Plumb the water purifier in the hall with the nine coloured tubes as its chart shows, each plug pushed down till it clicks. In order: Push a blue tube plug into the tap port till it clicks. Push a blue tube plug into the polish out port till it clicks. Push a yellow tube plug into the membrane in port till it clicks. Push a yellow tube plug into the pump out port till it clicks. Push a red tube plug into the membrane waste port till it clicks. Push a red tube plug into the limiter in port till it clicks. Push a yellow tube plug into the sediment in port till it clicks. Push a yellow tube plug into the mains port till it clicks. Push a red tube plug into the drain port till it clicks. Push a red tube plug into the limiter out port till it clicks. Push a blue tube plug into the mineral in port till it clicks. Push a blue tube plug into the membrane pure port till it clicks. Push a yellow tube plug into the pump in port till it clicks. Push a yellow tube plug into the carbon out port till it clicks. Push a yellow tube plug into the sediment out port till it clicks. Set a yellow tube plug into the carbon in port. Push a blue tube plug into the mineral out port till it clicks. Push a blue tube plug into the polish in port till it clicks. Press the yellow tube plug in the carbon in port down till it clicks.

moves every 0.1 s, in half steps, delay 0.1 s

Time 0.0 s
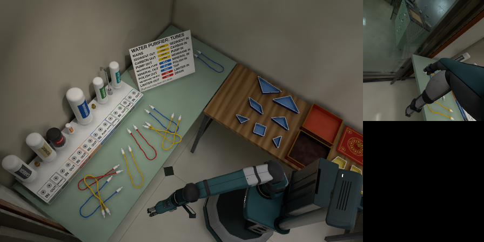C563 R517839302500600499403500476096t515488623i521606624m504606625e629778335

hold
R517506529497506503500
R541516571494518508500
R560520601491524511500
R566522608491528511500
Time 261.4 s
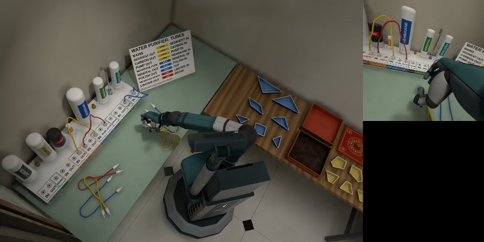C563 R491849418466591479441497581015t517526606i517568608m506544575e602769372

B500500423
B500500420
B500500419
B500500420
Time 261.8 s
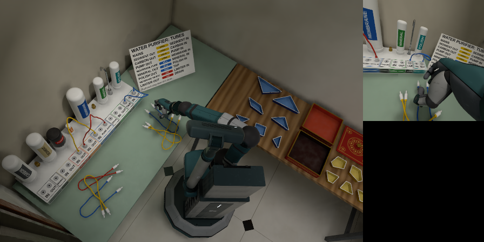C563 R507849441462591487461497592015t517526606i517568608m506544575e604769371

B500500423
B500500427
B500500433
R500500500 B500500441
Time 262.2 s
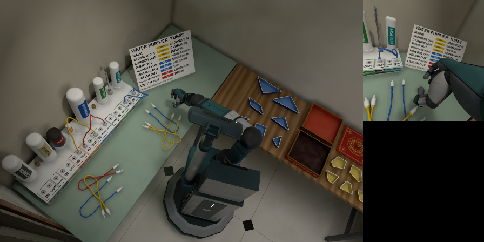C563 R528849460460591496483497598015t517526606i517568608m506544575e607769369

B500500449
B500500458
R500500500 B500500469
B500500480
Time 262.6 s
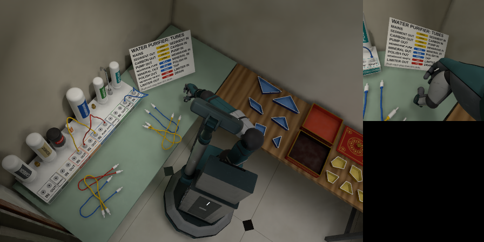C563 R544849470460591502498497600015t517526606i517568608m506544575e608769368

hold
R500500500 B494500499
B483500501
B470500500
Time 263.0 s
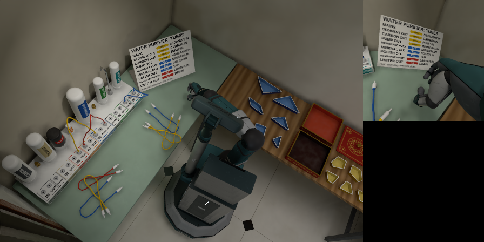C563 R548849471460591503502497600015t517526606i517568608m506544575e608769367

R499498496 B458500500
B449500500
B442500500
B437500499
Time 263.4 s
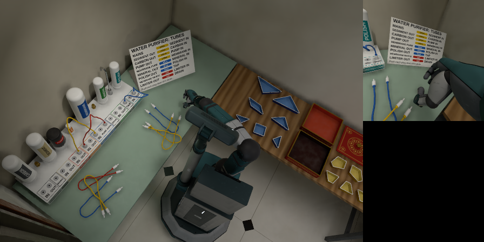C563 R541849456460591503502497600015t517526606i517568608m506544575e601769352

B434500499
B436500499
R500500500 B441500499
B447500499
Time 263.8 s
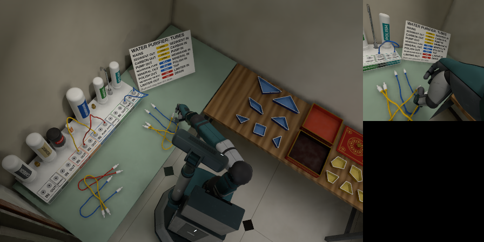C563 R529849431460591504502497600015t517526606i517568608m506544575e589769328

B456500500
B468500500
B481500500
hold
